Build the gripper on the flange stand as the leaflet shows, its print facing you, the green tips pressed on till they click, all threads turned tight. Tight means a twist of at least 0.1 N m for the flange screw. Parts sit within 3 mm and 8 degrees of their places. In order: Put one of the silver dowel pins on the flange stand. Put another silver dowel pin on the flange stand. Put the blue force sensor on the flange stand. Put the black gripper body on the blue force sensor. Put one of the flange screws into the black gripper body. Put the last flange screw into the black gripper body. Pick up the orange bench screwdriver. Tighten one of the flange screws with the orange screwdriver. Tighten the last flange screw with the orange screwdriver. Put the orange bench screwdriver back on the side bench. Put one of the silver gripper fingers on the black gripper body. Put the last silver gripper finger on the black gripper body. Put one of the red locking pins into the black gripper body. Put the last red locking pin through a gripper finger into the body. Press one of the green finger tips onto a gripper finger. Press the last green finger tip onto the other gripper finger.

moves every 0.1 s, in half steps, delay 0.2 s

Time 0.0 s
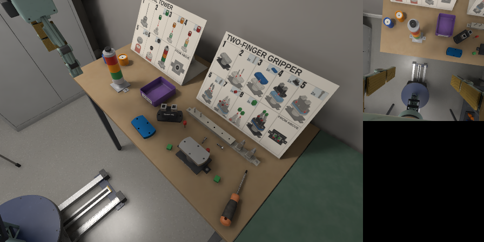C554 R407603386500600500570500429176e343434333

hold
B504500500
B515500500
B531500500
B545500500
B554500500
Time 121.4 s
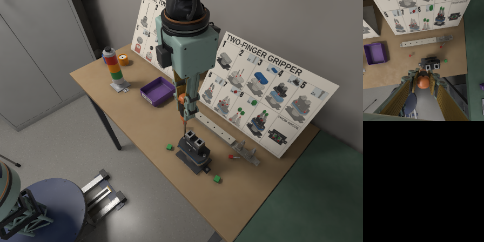C554 R506610343501600499554499416031e414453327

R497500501500418500500
R497498501500418500500
R498498499500418500500
R498500499500418500500
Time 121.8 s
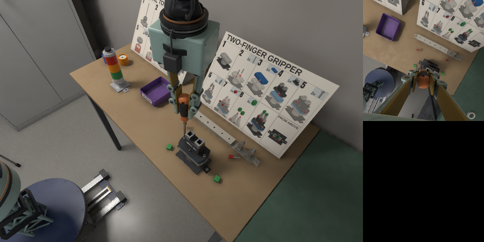C554 R506610343501600499592499461031e413453327

R497500501500418500500
R497500501500418500500
R498500499500418500500
R498502499502418501500
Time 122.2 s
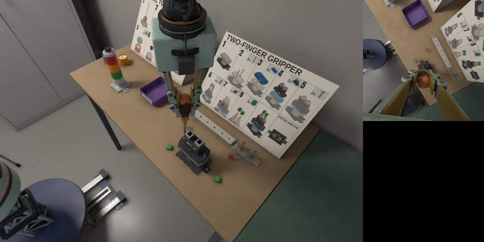C554 R505610343501600500598499520031e413452327

R498502499502418501500
R498504499500448500500
R500506500500510500500
R502506501500562500500
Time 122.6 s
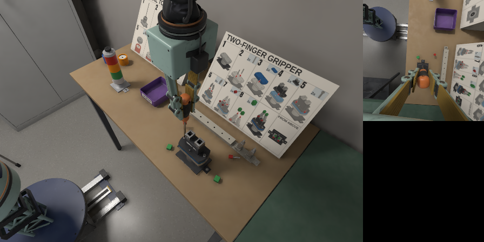C554 R505610343501600501571499570031e413452326

R502506501500582500500
R502504501500586500500
R502504501500586500500
R502504501500584500500
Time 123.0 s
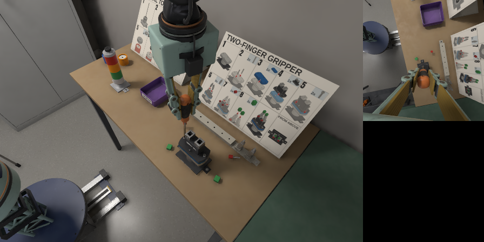C554 R505611343501600501594499535031e413453327

R502504501500584500500
R503504499500584500500
R503504499500584500500
R503504499501584498500
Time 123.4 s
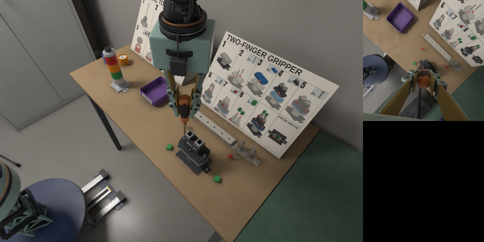C554 R506611343501600499597499475031e413453327

R501504498501586498500
R503504497500584500500
R503504497500586500500
R501504498500584500500
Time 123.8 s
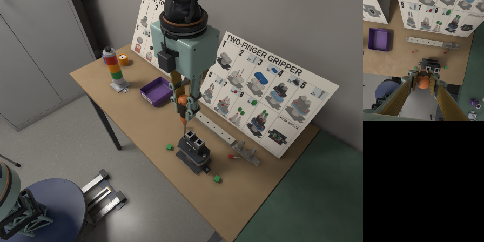C554 R506611343501600499564498424031e414453327

R499504497501584498500
R499504497501584498500
R501504498500586500500
R501504498500586500500
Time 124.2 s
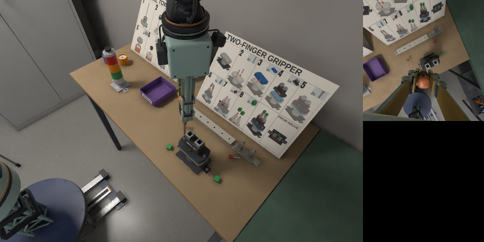C554 R506611342500600499509499400031e414454327

R499504497500584500500
R499504497501584498500
R499504497500584500500
R498504499500584500500
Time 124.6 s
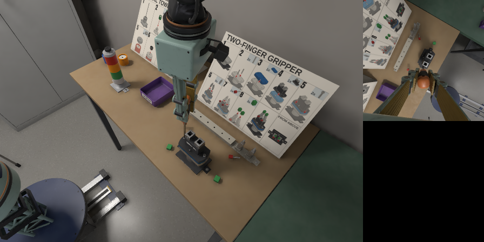C554 R506611342499600499450498413031e415454327

R498504499500586500500
R498504499500588500500
R498504499500588500500
R498504499500588500500
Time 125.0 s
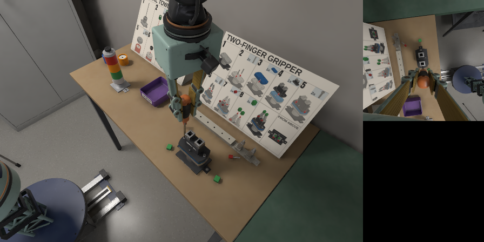C554 R506611342498600499413498451031e415454326

R496504500499588497500
R496504500499586497500
R498504499500586500500
R500504500502586501500
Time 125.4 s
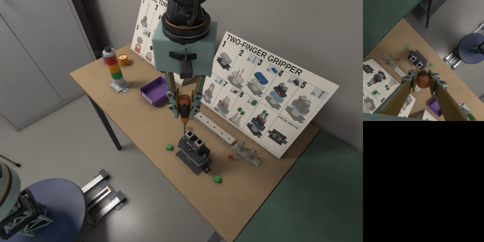C554 R505611342499600500402499521031e415454326

R499504502500584500500
R499504502498584499500
R499504502500578500500
R500504500502550501500
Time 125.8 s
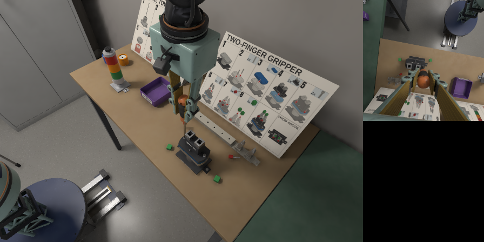C554 R505611342499600501427499568031e414453326

R498504499501520498500
R500504500500504500500
hold
hold
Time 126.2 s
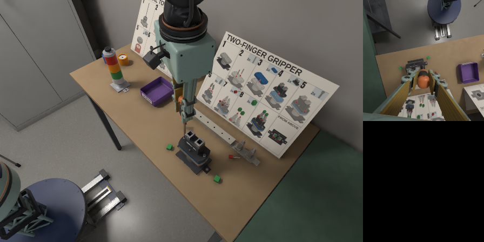C554 R505611342500600501457499590031e414453326

R501498498500464500500
R501494498500430500500
R501492498500414500500
R501494498500414500500
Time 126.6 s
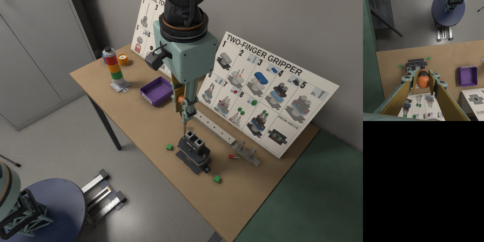C554 R505611342499600501443499582031e414453326

R503496499500414500500
R504500500500414500500
R503500499500416500500
R503500499500416500500
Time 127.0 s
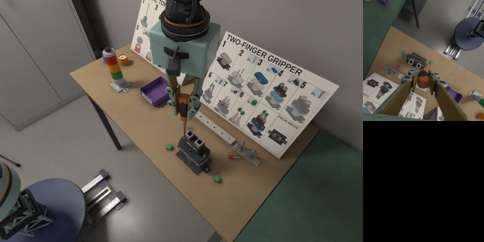C554 R505610342499600500409499540031e414453326

R502498501500416500500
R502500501500414500500
R502500501500414500500
R502500501500414500500
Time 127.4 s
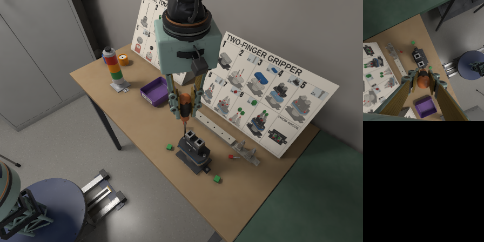C554 R506610342499600500402499480031e414453326

R502500501500414500500
R501500503500416500500
R501500503500416500500
R501498503500414500500
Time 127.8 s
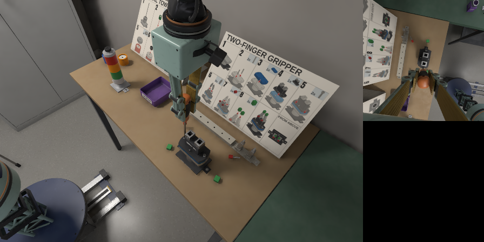C554 R506610342499600499432499426031e414454327

R501498503500414500500
R499500502500414500500
R499500502500416500500
R499500502500416500500
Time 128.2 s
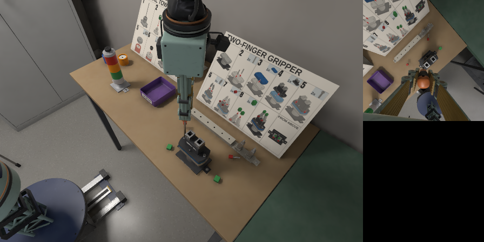C554 R506610342500600499496499400031e414453327

R499498502500418500500
R499500502500418500500
R499500502500418500500
R499500502500418500500
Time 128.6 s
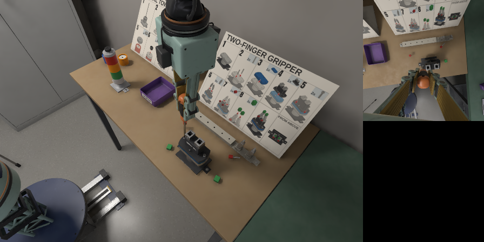C554 R506610343501600499553499416031e414453327

R497498501500418500500
R497498501500418500500
R497500501500418500500
R498500499500418500500
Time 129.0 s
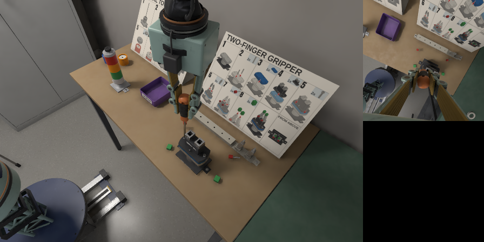C554 R506610343501600499589499454031e413453327

R498500499500418500500
R498498499502418501500
R497500501500416500500
R498502499500418500500
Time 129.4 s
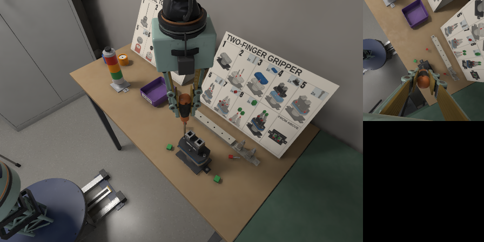C554 R505610343501600500598499519031e413452327

R498504499500418500500
R501504498500448500500
R500506500500512500500
R501506503500564500500
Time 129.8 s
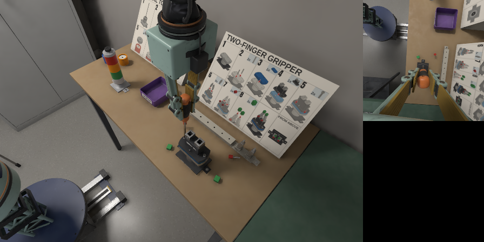C554 R505610343501600501571499571031e413452327

R502506501500582500500
R502504501500584500500
R502504501501584498500
R502504501501584498500
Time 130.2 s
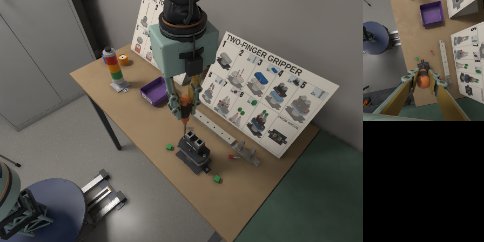C554 R505611343501600500594499535031e414453327

R503504499500584500500
R503504499500584500500
R503504499500586500500
R503504499501586498500
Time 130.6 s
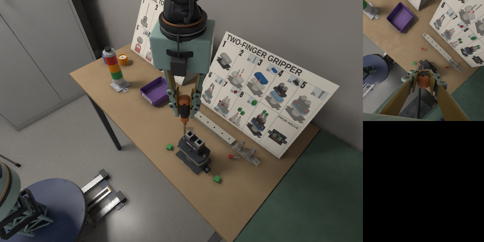C554 R506611343501600499598499483031e414453327

R503504499501584498500
R503504499501584498500
R501504498501584498500
R502504496501586498500
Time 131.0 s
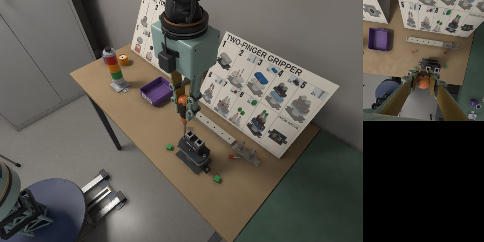C554 R506611343501600499570499429031e414453327

R502504496501586498500
R502504496500584500500
R501504498500584500500
R499504497501586498500
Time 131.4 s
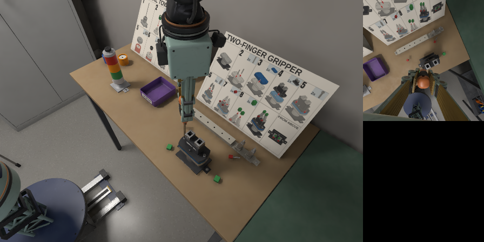C554 R506611342500600499509499400031e414454327

R499504497499584497500
R499504497500584500500
R501504498500586500500
R499504497501586498500
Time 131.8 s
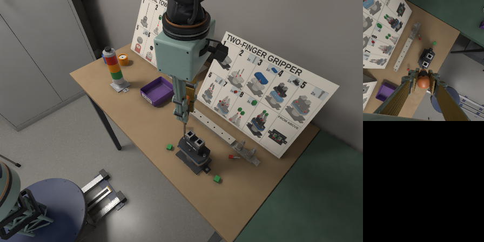C554 R506611342499600499450498413031e415454327

R498504499499586497500
R498504499498586499500
R498504499500588500500
R498504499501588498500
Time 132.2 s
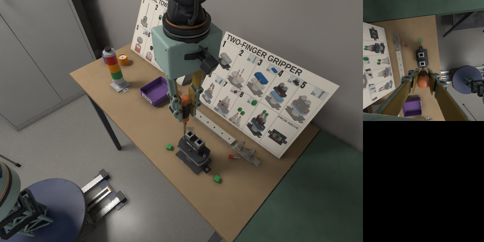C554 R506611342499600499409499458031e415454327

R496504498501588498500
R497504501500588500500
R499504502500586500500
R499504502500586500500
